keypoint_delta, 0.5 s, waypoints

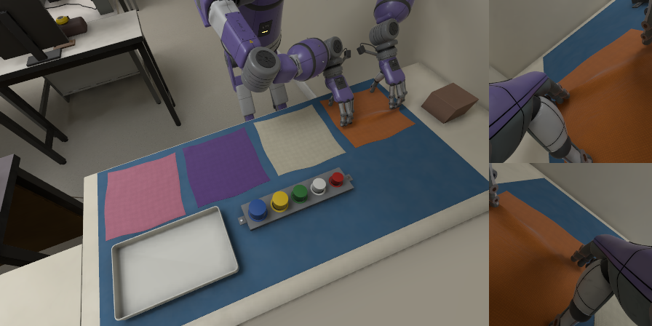R 300 656 622, 4 99 -10, 35 -10 -93, 96, tips 15 -10 123, 21 106 124, 4 106 125, -13 107 122. L 474 655 686, 4 99 -10, -34 11 93, 96, tips 16 5 123, 21 -106 124, 4 -106 125, -13 -106 121. Base. Camera 674, -7 84 53, 100 9 0

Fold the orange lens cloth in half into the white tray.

R500490498500500500500500500t500499500i500500500m500500499r500499501 L498490500500500500500500500t500504500i500500500m500500500r500500500 B500500500
